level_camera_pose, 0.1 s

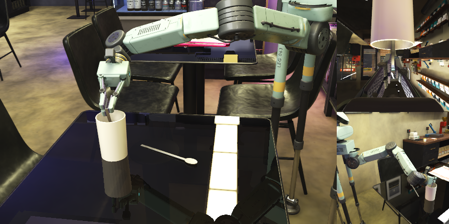R -171 396 892, -7 41 -91, 100 0 -7, 7. Camera 556, -1 42 91, 100 3 0
R457599473493541409600500493007

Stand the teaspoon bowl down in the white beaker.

R457604474494542409600500493000
